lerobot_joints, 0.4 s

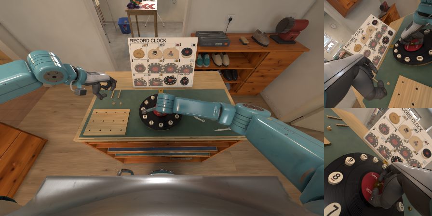R joints 60 14 -82 97 19 -86 80, 471 3 36, 0 0 -100, 100 2 0, 14, tips 17 27 106, 18 67 108, 6 45 63. L joints 77 68 -76 120 67 -57 27, 466 246 176, 0 0 -100, -87 49 0, 15, tips 17 -26 106, 17 -68 108, 6 -44 74. Torso joints 365. Base. Head 0 55. Camera 121 0 551, 57 0 -82, 0 -100 0
{"right_j1.pos": 59.5, "right_j2.pos": 13.7, "right_j3.pos": -82.4, "right_j4.pos": 97.3, "right_j5.pos": 19.4, "right_j6.pos": -85.8, "right_j7.pos": 79.8, "right_grip.pos": 15, "right_thumb_x.pos": 17.4, "right_thumb_y.pos": 26.7, "right_thumb_z.pos": 106.1, "right_index_x.pos": 17.6, "right_index_y.pos": 66.6, "right_index_z.pos": 107.6, "right_middle_x.pos": 6.5, "right_middle_y.pos": 44.8, "right_middle_z.pos": 62.7, "left_j1.pos": 77.3, "left_j2.pos": 67.8, "left_j3.pos": -76.3, "left_j4.pos": 119.8, "left_j5.pos": 67.4, "left_j6.pos": -57.1, "left_j7.pos": 26.7, "left_grip.pos": 15, "left_thumb_x.pos": 16.8, "left_thumb_y.pos": -25.8, "left_thumb_z.pos": 106.4, "left_index_x.pos": 17.2, "left_index_y.pos": -67.6, "left_index_z.pos": 107.6, "left_middle_x.pos": 6.1, "left_middle_y.pos": -43.6, "left_middle_z.pos": 73.9, "t1.pos": 365.5, "forward.pos": 0.0, "left.pos": 0.0, "turn_left.pos": 0.0, "pan.pos": 0.0, "tilt.pos": 54.9}

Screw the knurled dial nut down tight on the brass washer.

{"right_j1.pos": 70.2, "right_j2.pos": 24.2, "right_j3.pos": -90.6, "right_j4.pos": 95.4, "right_j5.pos": 48.3, "right_j6.pos": -48.8, "right_j7.pos": 30.9, "right_grip.pos": 17, "right_thumb_x.pos": 17.0, "right_thumb_y.pos": 25.7, "right_thumb_z.pos": 106.5, "right_index_x.pos": 17.6, "right_index_y.pos": 68.7, "right_index_z.pos": 108.1, "right_middle_x.pos": 6.5, "right_middle_y.pos": 43.1, "right_middle_z.pos": 70.0, "left_j1.pos": 77.4, "left_j2.pos": 67.8, "left_j3.pos": -76.2, "left_j4.pos": 119.9, "left_j5.pos": 67.5, "left_j6.pos": -57.2, "left_j7.pos": 26.7, "left_grip.pos": 16, "left_thumb_x.pos": 16.7, "left_thumb_y.pos": -25.8, "left_thumb_z.pos": 106.4, "left_index_x.pos": 17.1, "left_index_y.pos": -67.6, "left_index_z.pos": 107.6, "left_middle_x.pos": 6.1, "left_middle_y.pos": -43.9, "left_middle_z.pos": 73.8, "t1.pos": 364.6, "forward.pos": 0.0, "left.pos": -0.1, "turn_left.pos": 0.0, "pan.pos": -0.2, "tilt.pos": 55.0}
